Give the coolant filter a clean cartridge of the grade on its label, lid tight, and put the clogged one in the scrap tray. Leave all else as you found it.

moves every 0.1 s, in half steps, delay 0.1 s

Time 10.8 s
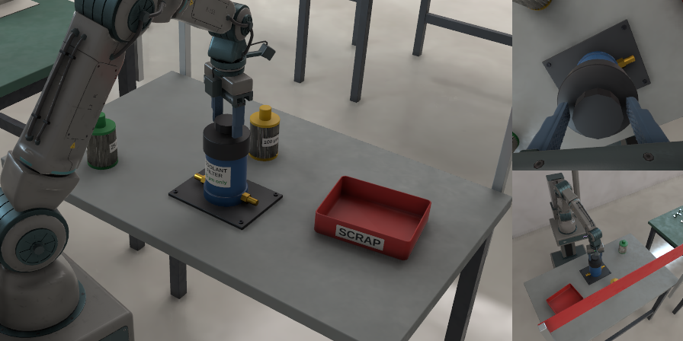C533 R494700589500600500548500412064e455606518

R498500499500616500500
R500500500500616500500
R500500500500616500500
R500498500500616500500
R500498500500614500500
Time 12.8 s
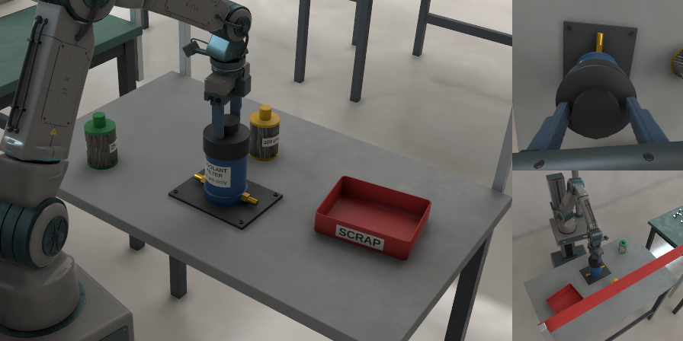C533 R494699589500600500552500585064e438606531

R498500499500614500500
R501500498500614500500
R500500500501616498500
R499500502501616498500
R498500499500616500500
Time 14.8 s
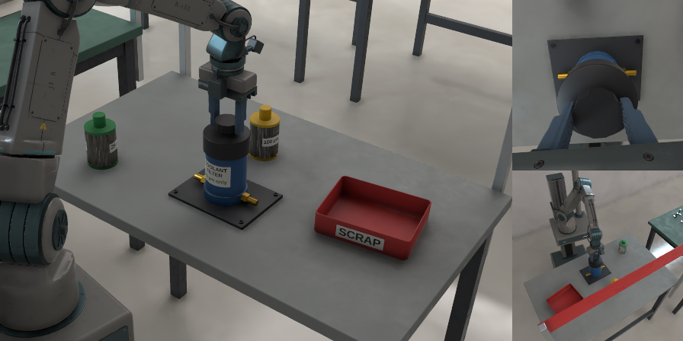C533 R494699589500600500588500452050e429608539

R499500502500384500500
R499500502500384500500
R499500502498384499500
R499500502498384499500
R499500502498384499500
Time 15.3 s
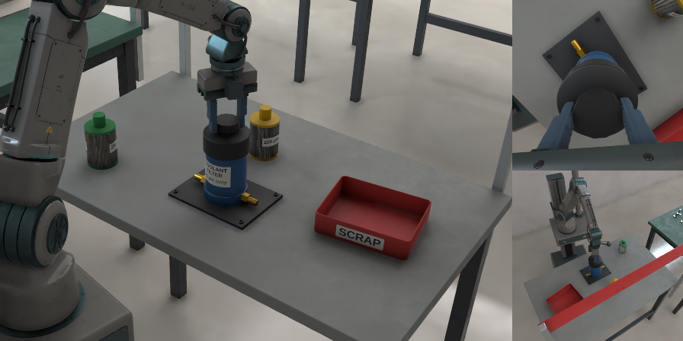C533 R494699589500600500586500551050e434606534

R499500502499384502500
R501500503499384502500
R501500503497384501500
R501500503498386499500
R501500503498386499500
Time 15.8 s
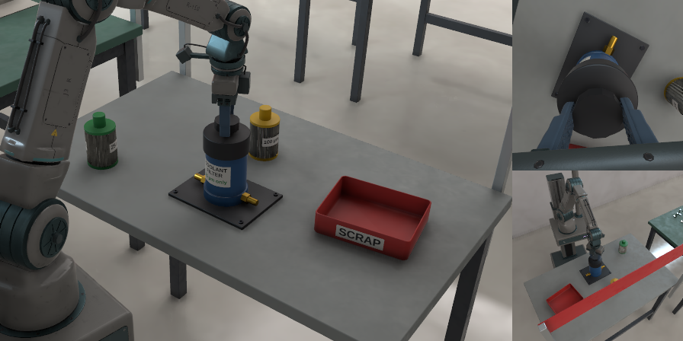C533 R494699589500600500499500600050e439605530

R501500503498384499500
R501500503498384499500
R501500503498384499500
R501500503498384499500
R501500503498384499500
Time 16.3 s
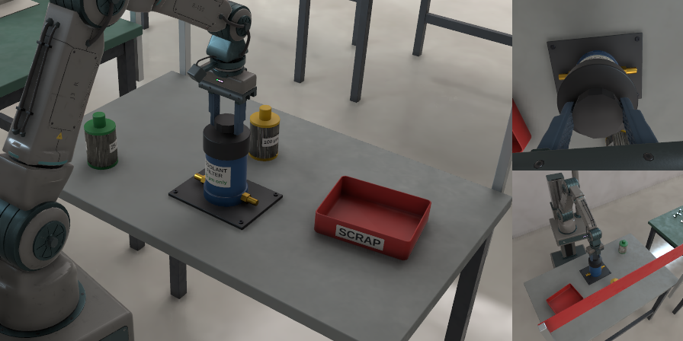C533 R494699588500600501413499549050e444605526

R501500503498384499500
R501500503499384497500e510502496
R500500504499384497500
R500502504499384497500
R500502504501384498500
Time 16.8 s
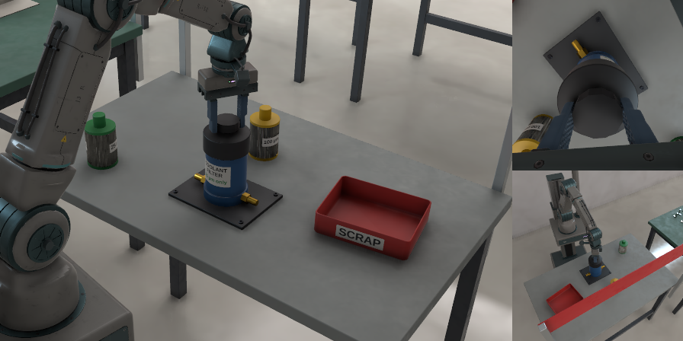C533 R494699588500600500414500449050e447605524

R501502503500384500500
R501502503500384500500
R501502503500384500500
R501502503500384500500
R499502502500384500500
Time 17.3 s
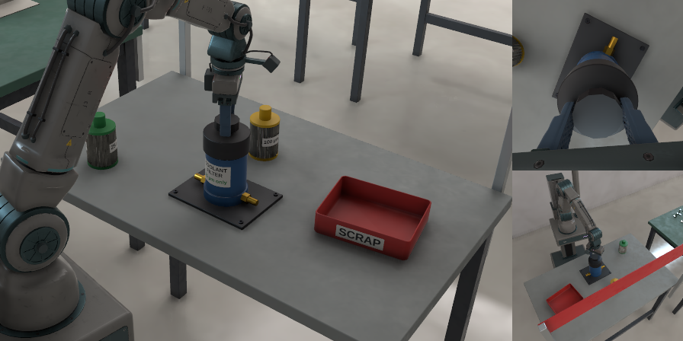C533 R494699589500600500501500400050e452605520

R499502502500394500500
R499502502500414500500
R499502502500442500500
R499502502500472500500
hold
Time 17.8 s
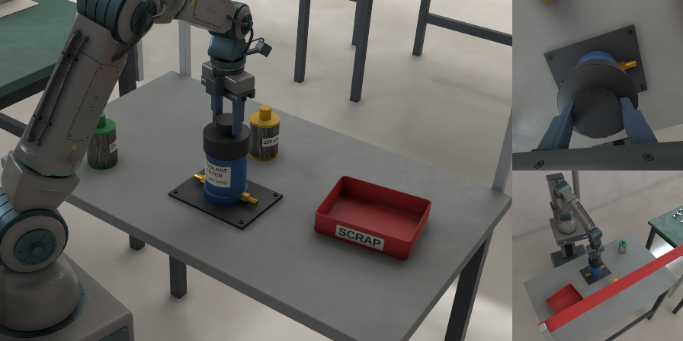C533 R494699589500600500570500428050e456606518

hold
R501502503500500500514
hold
R500500500500504500500
R499498497500538500500
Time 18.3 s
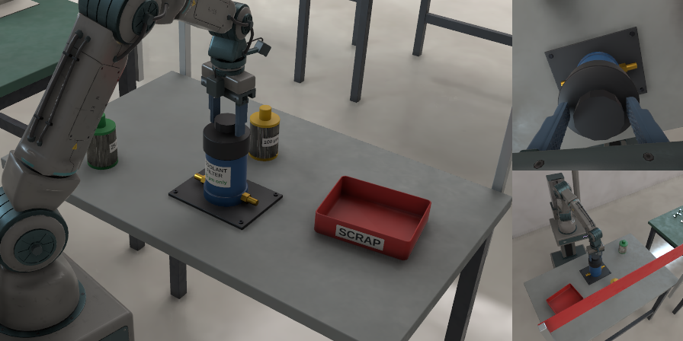C533 R494699589500600500571500429064e456606518

R500500500500582500500
R500500500500608500500
R500500500500616500500
R498500499500616500500
R500500500500616500500
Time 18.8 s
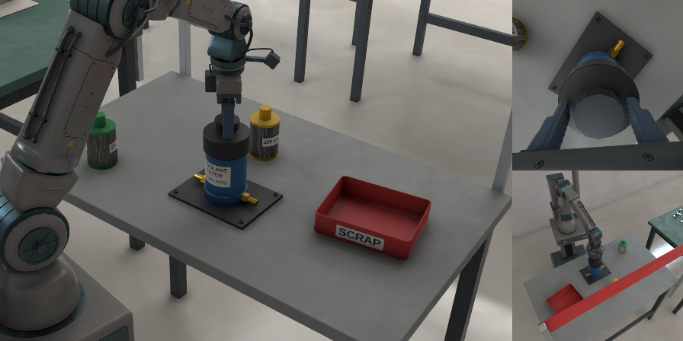C533 R494699589500600500498500400064e453605520

R500500500500616500500
R500500500500616500500
R500500500500616500500
R500500500500616500500
R500498500500616500500
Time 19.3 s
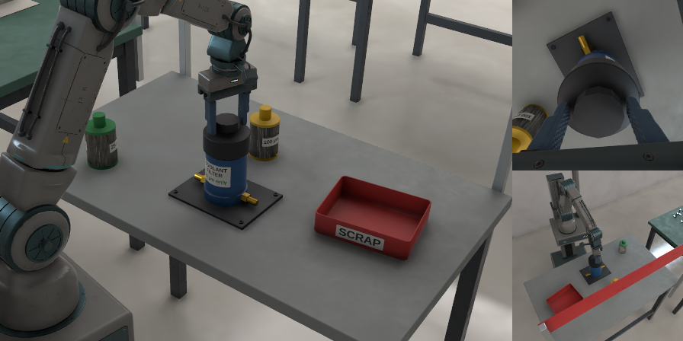C533 R494699589500600500412500452064e449605523

R500500500500614500500
R500500500500614500500
R500500500500616500500
R500500500500616500500e478500517
R500500500500616500500
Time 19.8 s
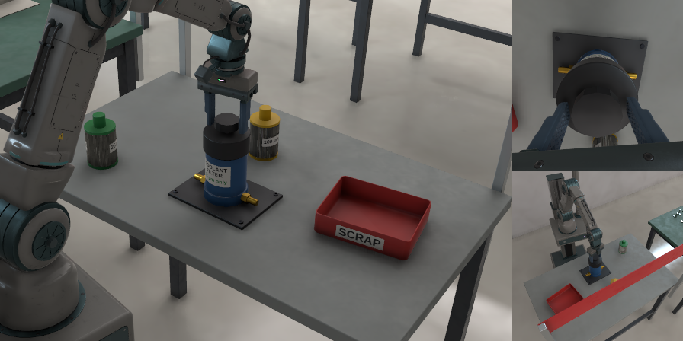C533 R494699589500600500414500552064e444605526

R498500499500616500500
R500500500501616498500
R500500500501616498500
R500500500502614501500
R501500498502614501500
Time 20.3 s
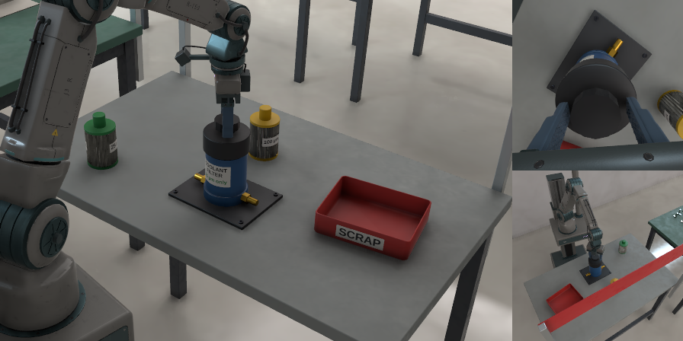C533 R494699589500600500502500600064e439605530

R501500498500616500500
R497500501500616500500
R499500502500616500500
R500500500500616500500
R501500498501616498500
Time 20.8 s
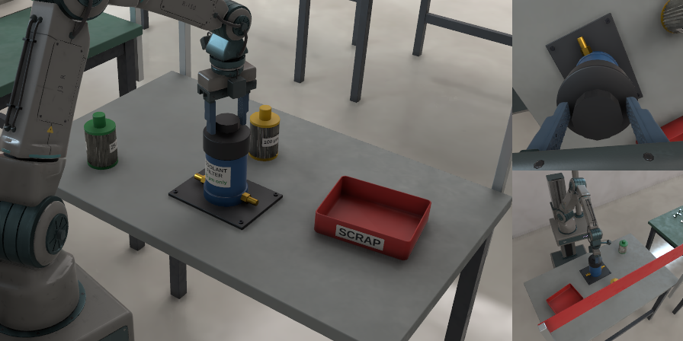C533 R494699589500600500588500548064e435606534

R500500500501616498500
R500500500500616500500
R500500500502614501500
R500500500501612498500
R501498498501578498500
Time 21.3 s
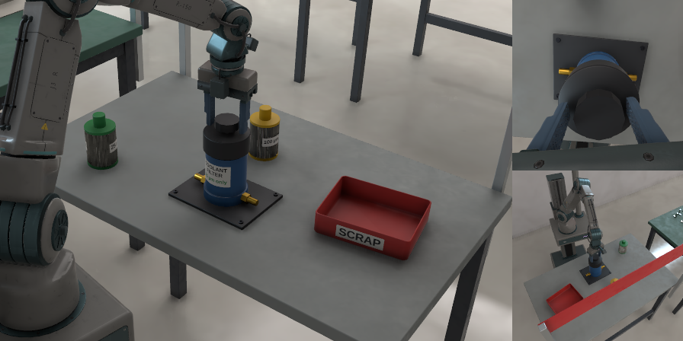C533 R494699589500600500586500449064e430608538

R500500500500534500500
hold
hold
R500500500500498500460
R500500500500500500460
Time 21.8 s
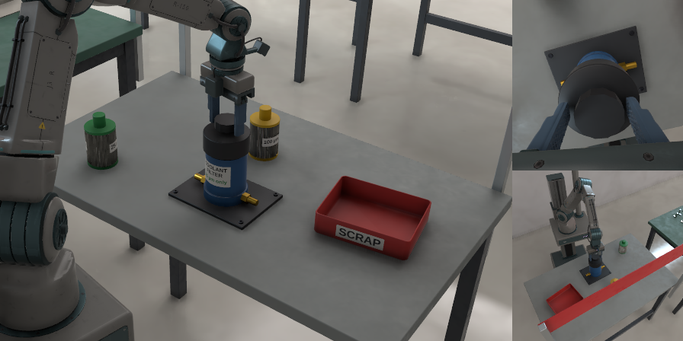C533 R494699589500600500570500429064e428609540

R500500500500500500460
R497500501500500500490
R499500502500498500490
R499500502500480500490
R499500502500456500500
R499500502500426500500
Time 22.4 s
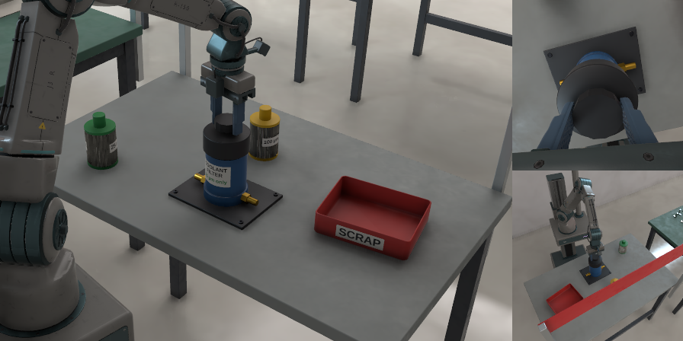C533 R494699589500600500574500432050e429609540

R499500502500402500500
R499500502498388499500
R499500502498384499500
R499500502498382499500
R499500502498382499500
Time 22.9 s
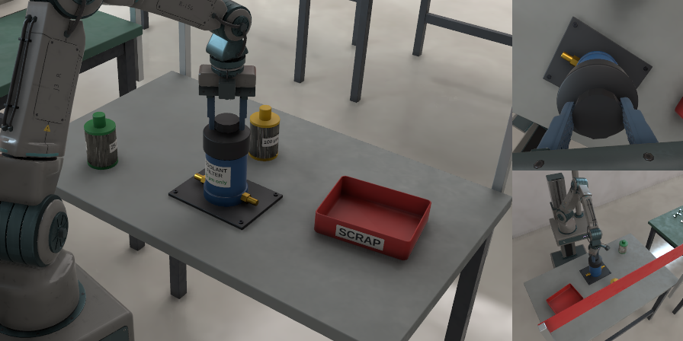C533 R494699589500600500599500511050e433607535

R499500502498384499500
R499500502498384499500
R501500503500384500500
R501500503499384502500
R501500503497384501500
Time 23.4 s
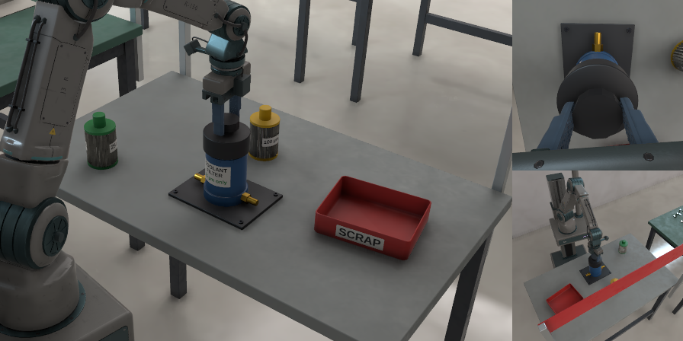C533 R494699589500600500540499592050e438605531

R501500503498384499500
R501500503498384499500
R501500503498384499500
R501500503498384499500e510502496
R501500503498384499500
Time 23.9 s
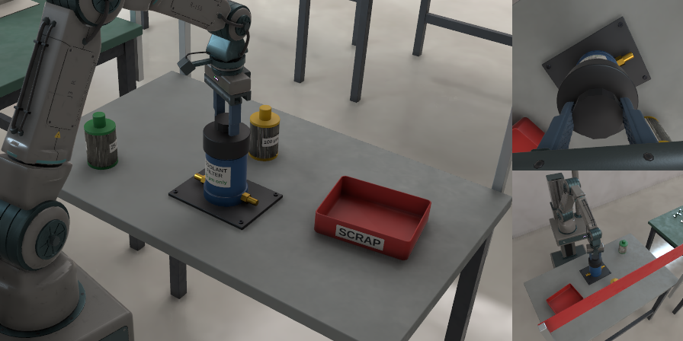C533 R494699588500600501440499580050e442605527

R501500503498384499500
R501500503498384499500
R501500503499384497500
R500500504499384497500
R500500504499384497500
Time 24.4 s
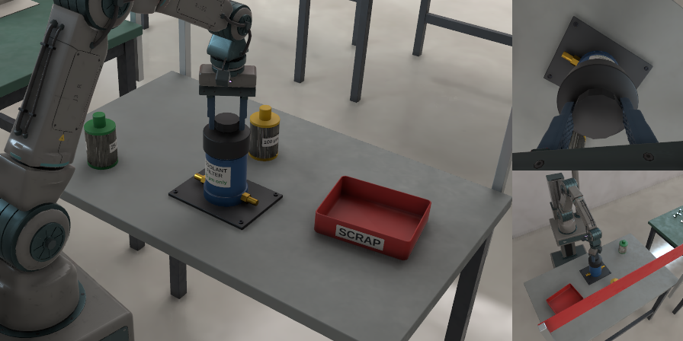C533 R494699588499600500401499489050e446605524

R500498504501384498500
R500498504500384500500
R501496503500384500500
R501496503500384500500
R501494503500384500500
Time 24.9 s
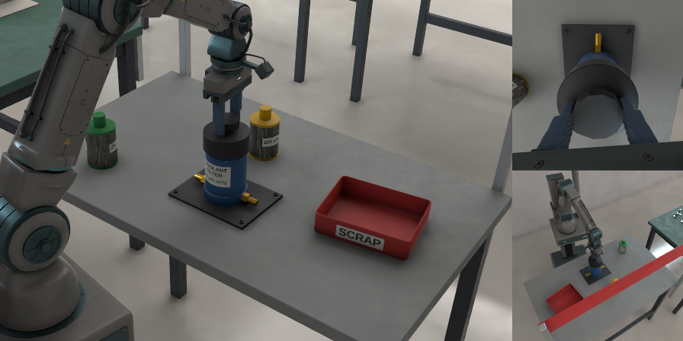C533 R494699589500600500460500408050e450605521

R499492502500384500500
R499492502500384500500
R499490502500402500500
R499490502500426500500
R499490502500458500500
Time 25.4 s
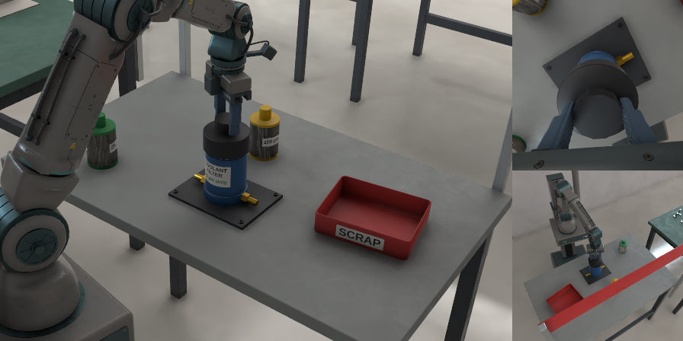C533 R494699589500600500556500417050e455606518

R499490502500484500500
hold
R503500499500500500500
hold
R500498500
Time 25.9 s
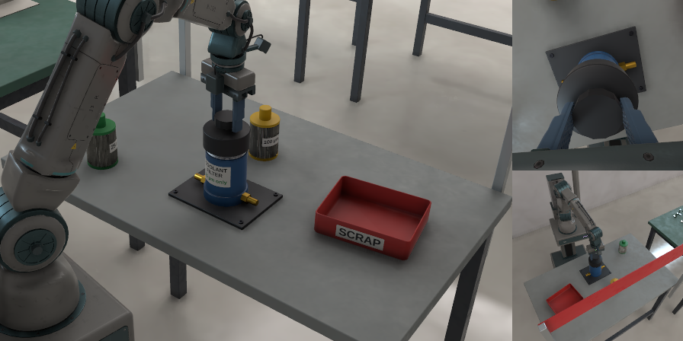C533 R494697589500600500570500429050e456606517

R498492499
R498482499
R500466500
R500452500
R493444506
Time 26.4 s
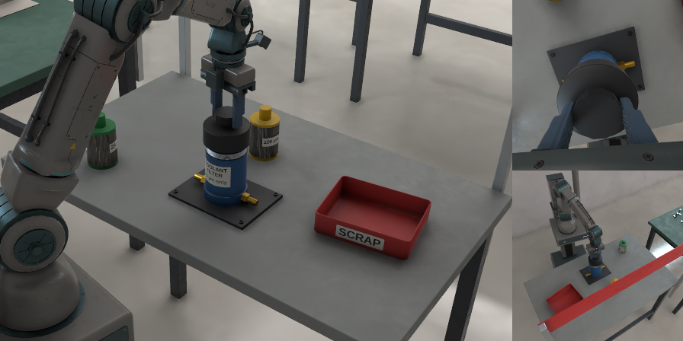C533 R494694589500600500570500429050e455605517

R486444513
R472462531500498500500
R456484549
R440506564500498500500
R432520573500498500500
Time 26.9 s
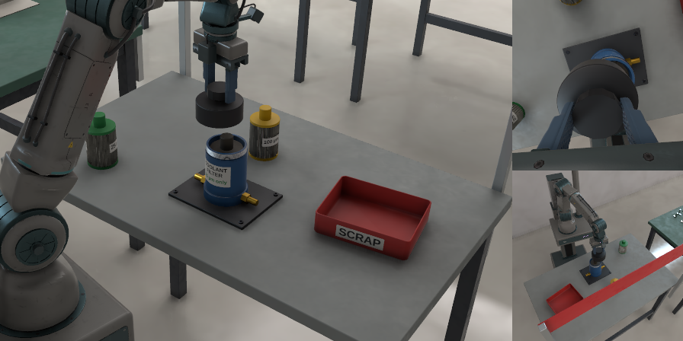C533 R488683595500600500571500430050e452604518

R435536572500498500500
R442550566500498500500
R449568554500498500500
R455582546
R461590542502498501500e502532553
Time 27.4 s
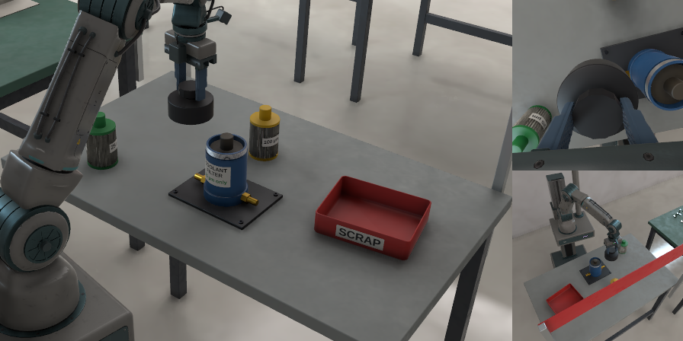C533 R473694613500600499572500431050e453611531

R467592538
R472590531
R480588522501498498500
R488578512
R494566504
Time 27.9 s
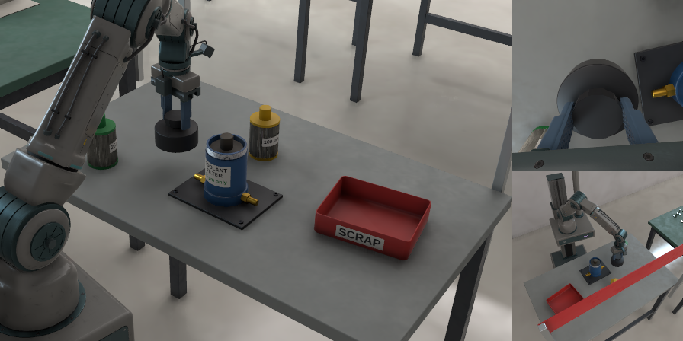C533 R464718622500600500573500432050e454620544

R500546500
R500530500
R500516500
R498508499
R501504498
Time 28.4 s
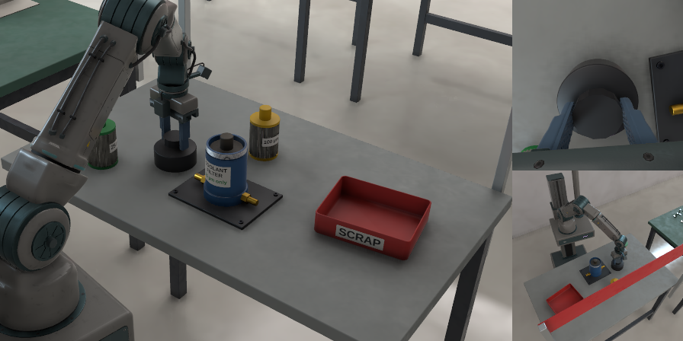C533 R464730622500600500573500432050e456625549

hold
hold
R500498500500500500500
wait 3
R500500500500500500525
hold
hold
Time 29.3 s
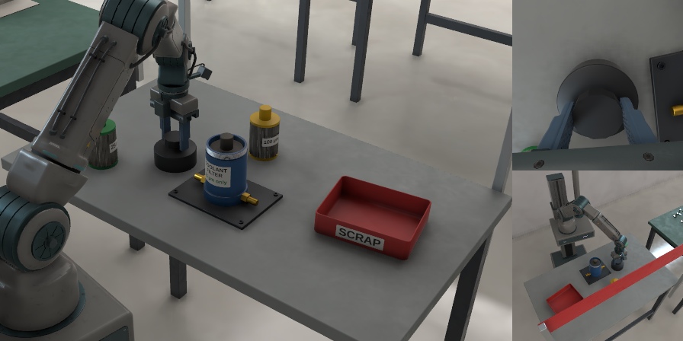C533 R464730622500600500573500432054e456625548

hold
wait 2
R501492498
R501480498
R502458496501500498500
R503438493502502496500
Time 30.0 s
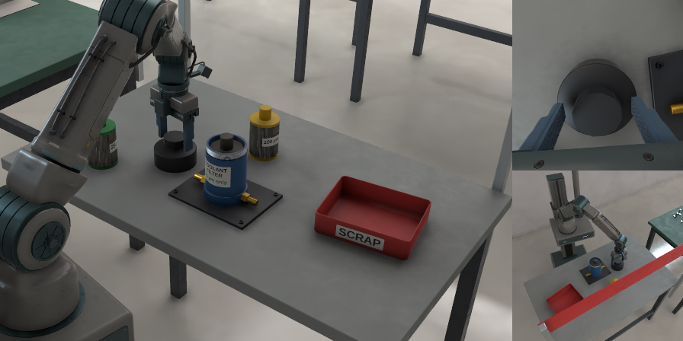C533 R464729622500600500573500432075e456624548

R511418485506504492500
R520410474508506486500
R532408461513510479500
R537414453517512475500
R542430446519512471500
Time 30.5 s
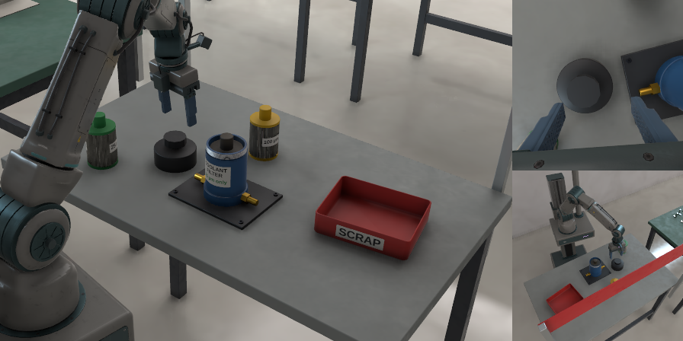C533 R468709617510599506570497429075e449612536

R543448444521514470500
R546468443521514470500
R546482441523514471500
R546492441524512469500
R546494443526512470500
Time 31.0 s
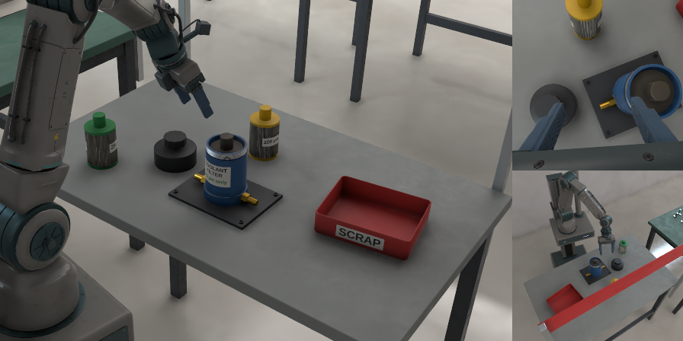C533 R479696602537590522560495420075e436599517

R542494446524512473500
R539494449523510477500
R530496460517508479500
R520496474513504486500
R510498487508502492500
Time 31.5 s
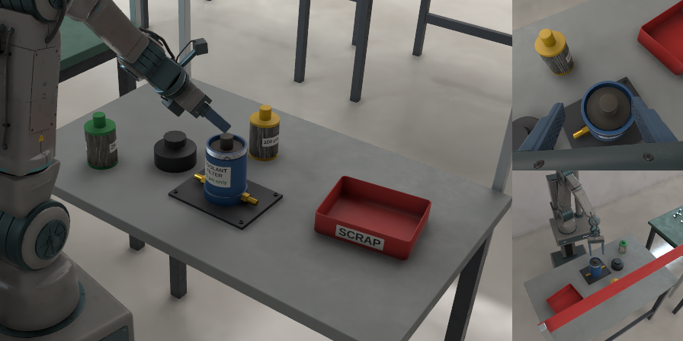C533 R489695589559573534551499414075e428596507

hold
hold
R502500501
hold
hold
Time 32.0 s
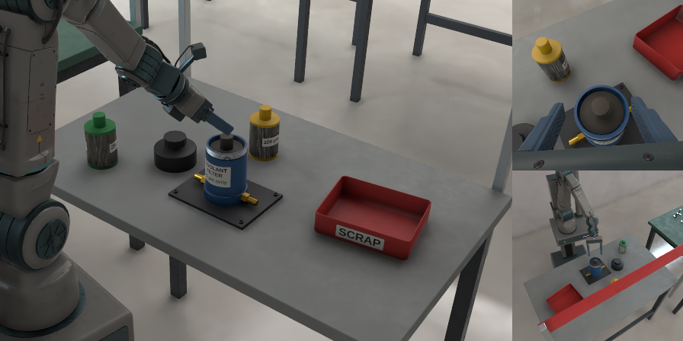C533 R491695587562570536550500414075e427595506

R504504502500500500471
R509510504
R517520507
R521528511
R521532511
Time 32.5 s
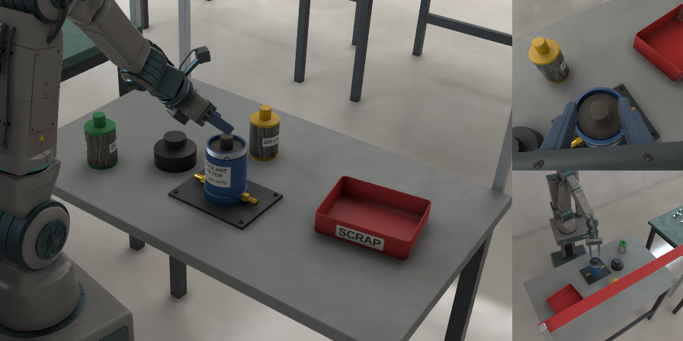C533 R493698588562570536550500414046e429596509

R520530509
R511528505
R506526502
R502520501
R500512500
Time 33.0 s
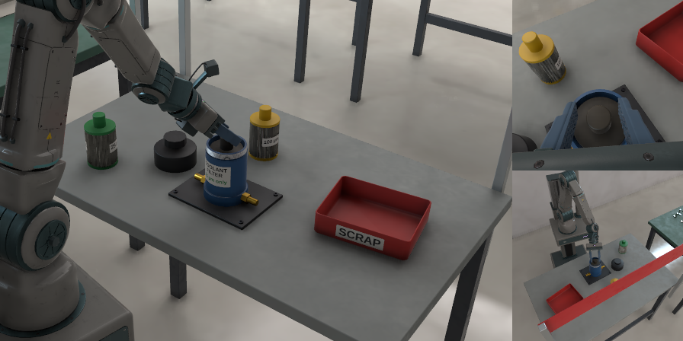C533 R497705590562570536550500414046e434599516

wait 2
R500500500
hold
R500500500500500500460
R500500500500500500460
R500500500500500500460
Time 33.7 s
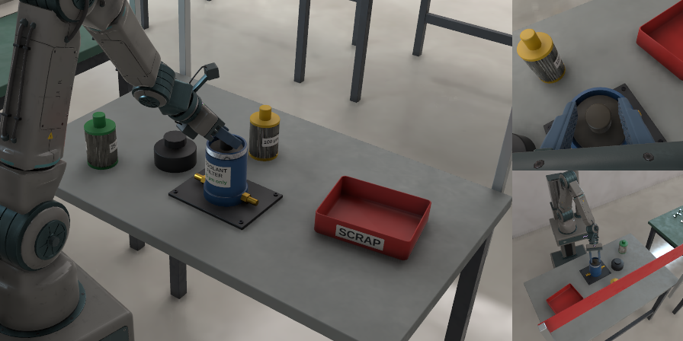C533 R497707590562570536550500414046e435599517

R500500500500500500490
R500500500500500500490
R500500500500500500490
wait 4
R500494500
R500486500
R500468500
R499452497
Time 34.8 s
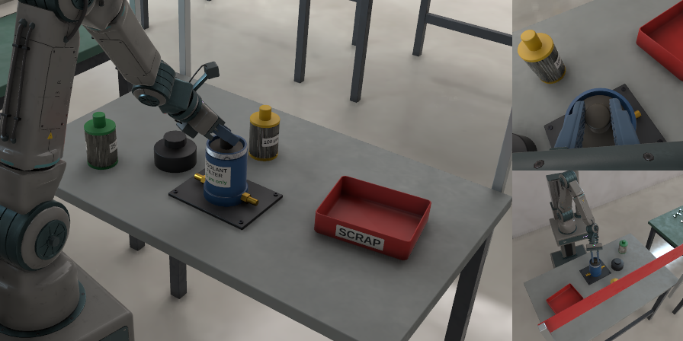C533 R497705590562570536550500414027e434599516

R499432497
R501418498
R501408498500502500500
R503408499
R510420498
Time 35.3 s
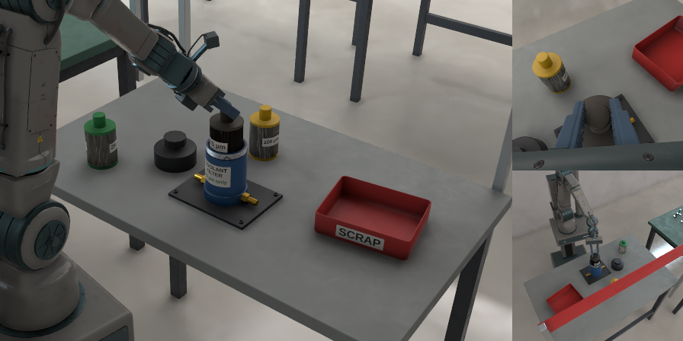C533 R497688590562570536550500413027e427595505

R525436493500502500500
R547462487500504500500
R569488479500506500500
R589512475500508500500
R601526471500510500500
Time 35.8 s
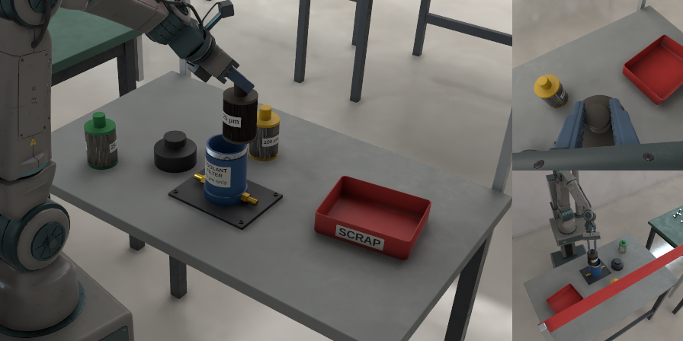C533 R505674587562570534547500412027e426594501

R606532469500510500500
R606532469498510499500
R605532468500510500500
R604532470500510500500
R606532469501510498500
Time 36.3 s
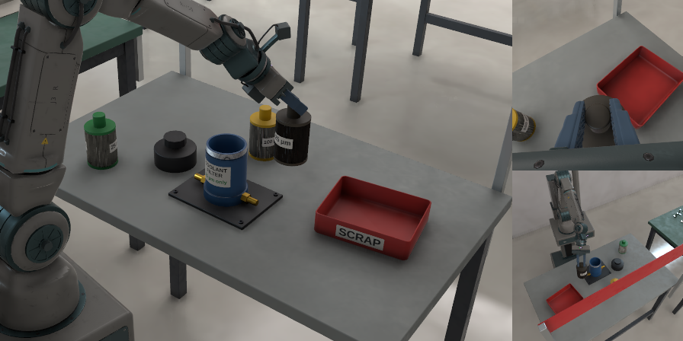C533 R532682579565571528539500408027e439598510

R606532471501510498500
R604532470500510500500
R602530469500510500500
R594528472501508498500
R581524478501506498500
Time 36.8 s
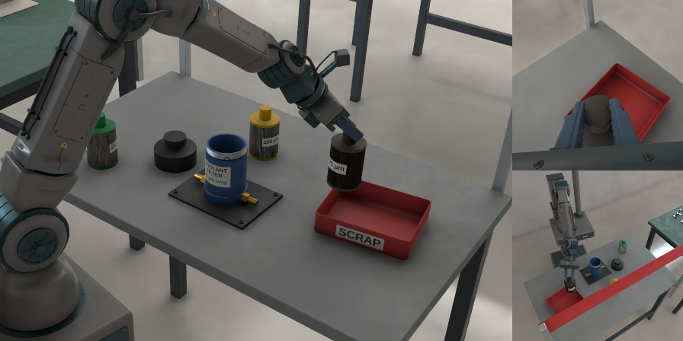C533 R560691571567571522531500405027e457606516

R557516483501506498500
R535510489
R515502495
hold
hold
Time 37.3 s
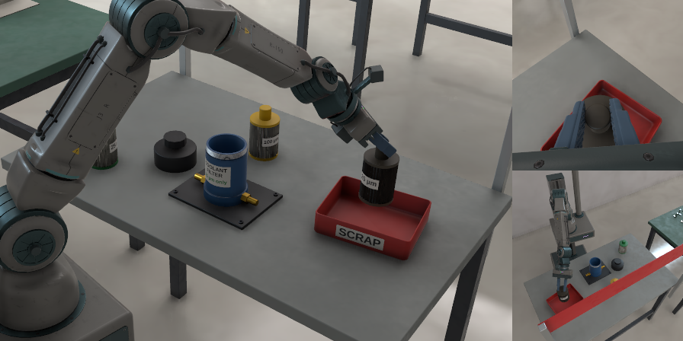C533 R574695567569570519527500404027e467612517

hold
hold
R497510501
R497522501
R499542502
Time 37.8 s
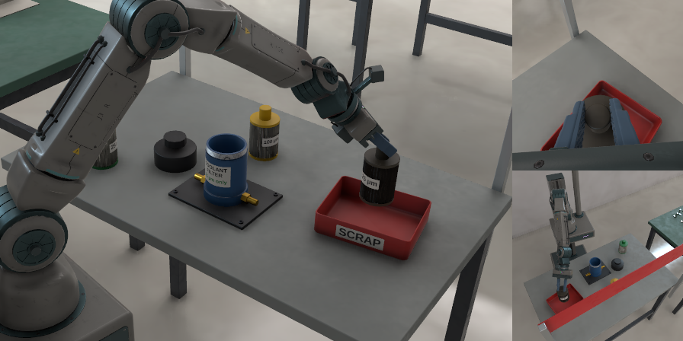C533 R574696567569570520527500404027e467612517

R501556498
R500562500
R497554501
R498540499
R499526497
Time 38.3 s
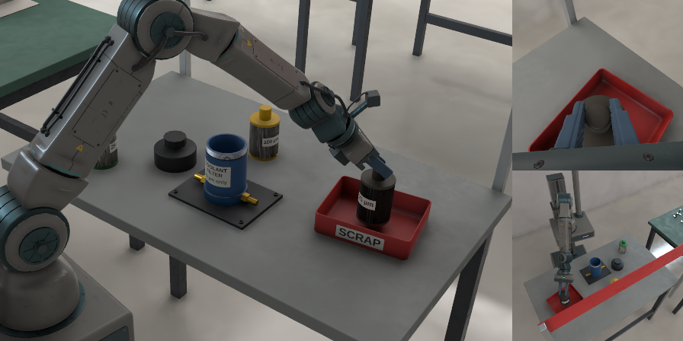C533 R573709568569570520527500404027e468617527

R501516498
R500510500
hold
hold
R500500500
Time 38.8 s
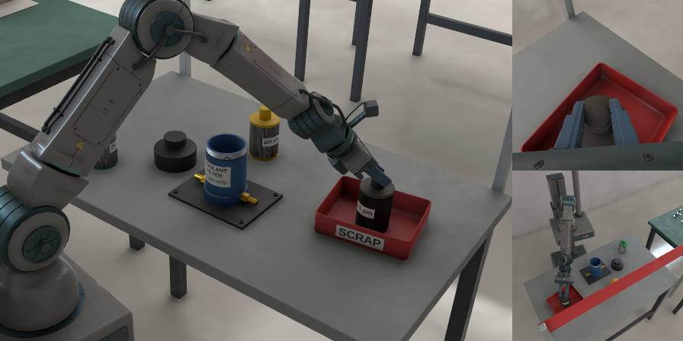C533 R574713567569570520527500404027e468619531

hold
hold
hold
R500500500500500500533
hold
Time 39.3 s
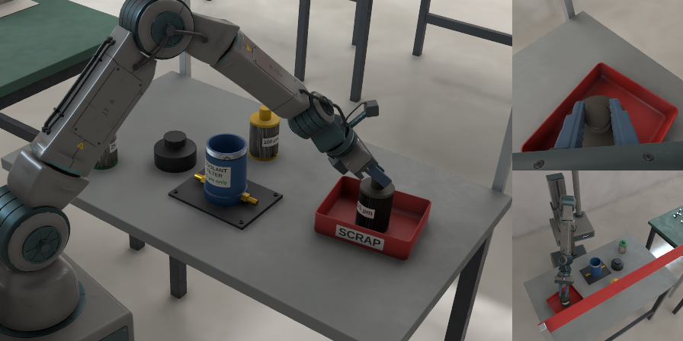C533 R574713567569570519527500404027e468619531

hold
hold
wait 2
R498492499
R496482498
R490462498
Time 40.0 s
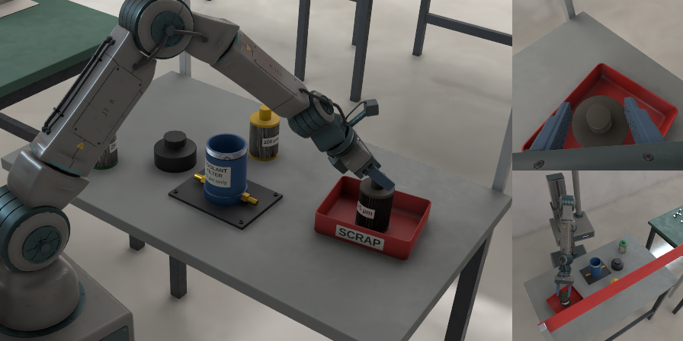C533 R573712567569570519527500404060e468619530

R482446501499498502515
R465440507499496502500
R445446512498494504500
R419464527497488503500
R402480530497484503500
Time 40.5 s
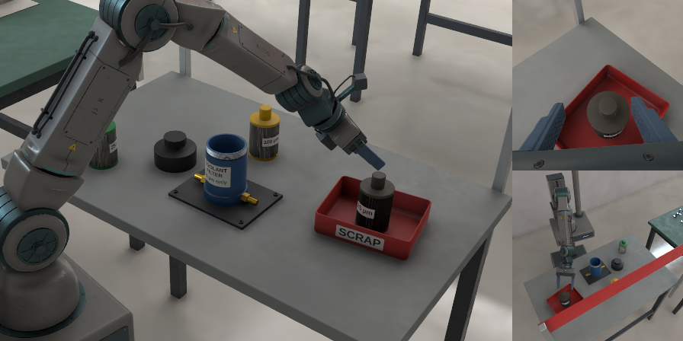C533 R564699569567571521530500405075e463610520

R391490537498482506500
R389492538498482506500
R389494538498482504500
R385496540498482504500
R386496539498482504500
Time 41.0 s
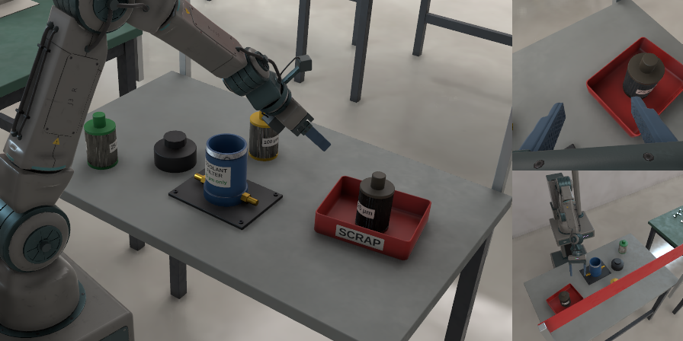C533 R536696579561573530545499411075e447602516

R387496537498480504500
R387498537498480504500
R384498538498480504500
R386500539499482502500
R386500539499482502500
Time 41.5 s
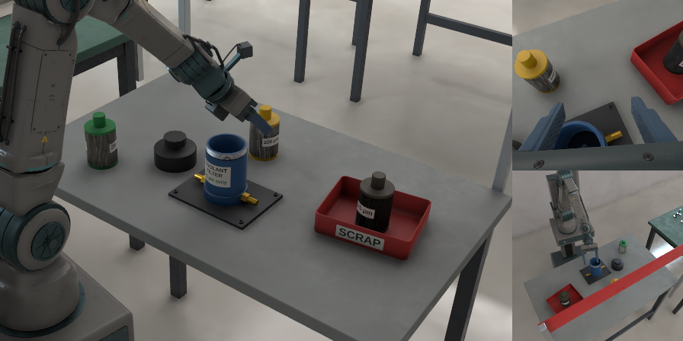C533 R506695589553575539560499420075e434597511

R386502539501480503500
R387502537502480501500
R385504536502480501500
R384504538502482501500
R386508539502482501500
